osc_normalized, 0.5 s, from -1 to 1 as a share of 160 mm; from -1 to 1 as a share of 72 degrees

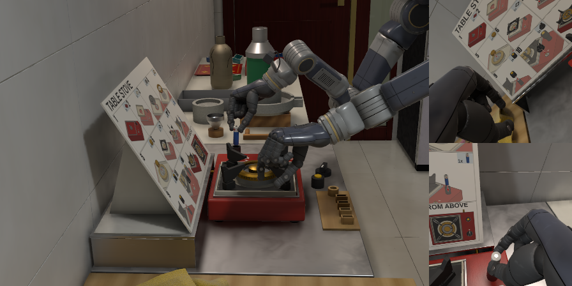R 562 32 148, 27 41 -87, 87 -50 3, 3, tips 15 33 124, 16 57 125, 7 45 63, -10 43 56, -22 41 51. L 477 401 163, 43 21 -88, -90 4 -43, 9, tips 15 -30 125, 15 -64 126, 7 -44 74, -10 -40 66, -22 -39 59. Base. Camera 486 1432 605, 9 -94 -34, -100 -8 -3

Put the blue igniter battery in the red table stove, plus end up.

[0.003, 0.000, -0.071, 0.000, -0.006, 0.000, 1.00, 0.000, 0.000, 0.000, 0.000, 0.000, 0.000, 0.000, 0.000, 0.000, 0.000, 0.000, 0.000, 0.000, 0.000, 0.000, 0.000, 0.000, 0.000, 0.000, 0.000, 0.000, 0.80, 0.000, 0.000, 0.000, 0.000, 0.000, 0.000, 0.000, 0.000, 0.000, 0.000, 0.000, 0.000, 0.000, 0.000, 0.000, 0.000, 0.000, 0.000]
